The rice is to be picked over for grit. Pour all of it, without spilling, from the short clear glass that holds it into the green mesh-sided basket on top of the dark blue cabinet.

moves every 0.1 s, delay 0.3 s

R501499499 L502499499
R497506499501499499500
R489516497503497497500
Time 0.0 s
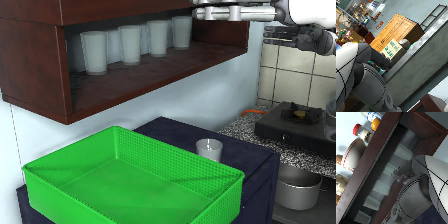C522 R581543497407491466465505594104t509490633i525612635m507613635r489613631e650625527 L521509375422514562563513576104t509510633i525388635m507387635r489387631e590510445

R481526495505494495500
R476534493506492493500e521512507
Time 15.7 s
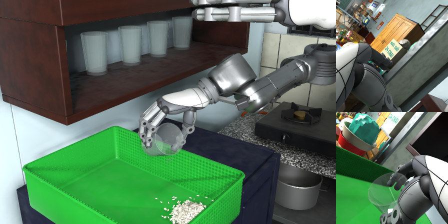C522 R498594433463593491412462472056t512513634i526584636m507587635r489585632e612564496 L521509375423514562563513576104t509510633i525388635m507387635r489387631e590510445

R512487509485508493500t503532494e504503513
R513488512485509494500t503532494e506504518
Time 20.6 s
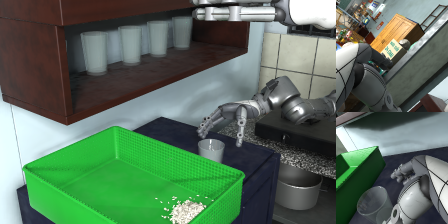C522 R539612479453559434419500558104t509491633i525611635m506612635r489611632e655614541 L521509375423514562563513576104t509510633i525388635m507387635r489387631e590510445

R512485514e512485514
R507492507
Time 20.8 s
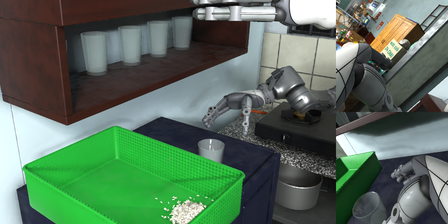C522 R543606486453559434419500558104t509489633i525612635m506613635r488613632e660610546 L521509375423514562563513576104t509510633i525388635m507387635r489387631e590510445

hold
hold
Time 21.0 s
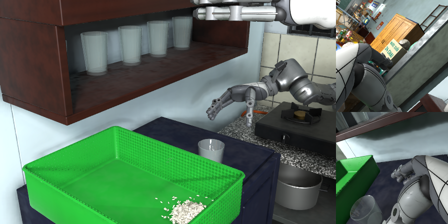C522 R547602490453559434419500558104t509489633i525612635m506613635r488613632e663607550 L521509375423514562563513576104t509510633i525388635m507387635r489387631e590510445

hold
hold
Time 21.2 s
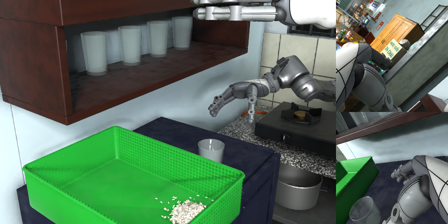C522 R548600492453559434418500558104t509489633i525612635m506613635r488613632e665604552 L521509375423514562563513576104t509510633i525388635m507387635r489387631e590510445

R501499500
hold
R501500499
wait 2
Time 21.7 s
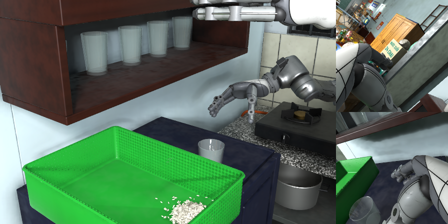C522 R548600492453559434418500558104t509489633i525612635m506613635r488613632e665604552 L521509375423514562563513576104t509510633i525388635m507387635r489387631e590510445

hold
hold
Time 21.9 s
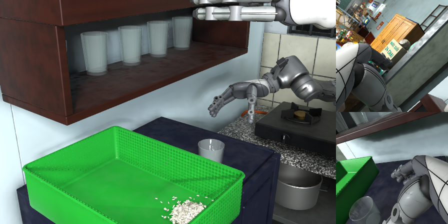C522 R548600492453559434418500558104t509489633i525612635m506613635r488613632e665604552 L521509375422514562563513576104t509510633i525388635m507387635r489387631e590510445

hold
hold
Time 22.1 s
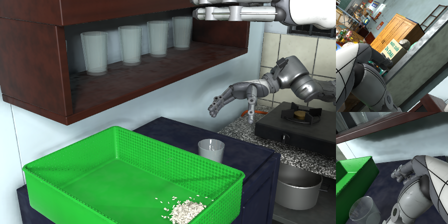C522 R548601492453559434418500558104t509489633i525612635m506613635r488613632e665604552 L521509375422514562563513576104t509510633i525388635m507387635r489387631e590510445

hold
hold
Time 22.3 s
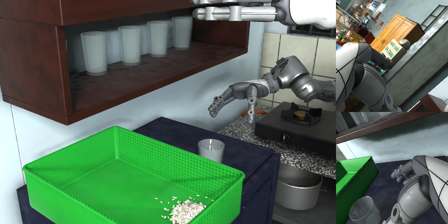C522 R548601492453559434418500558104t509489633i525612635m506613635r488613632e665604552 L521509375422514562563513576104t509510633i525388635m507387635r489387631e590510445

hold
hold
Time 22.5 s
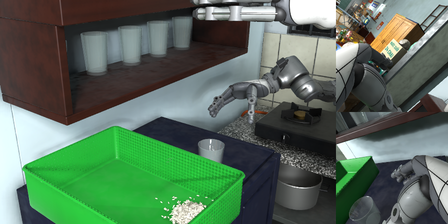C522 R548601492453559434418500558104t509489633i525612635m506613635r488613632e665604552 L521509375422514562563513576104t509510633i525388635m507387635r489387631e590510445

hold
hold
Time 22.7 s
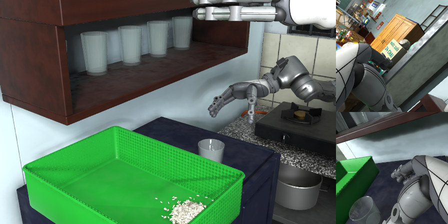C522 R548601492453559434418500558104t509489633i525612635m506613635r488613632e665604552 L521509375422514562563513576104t509510633i525388635m507387635r489387631e590510445

done
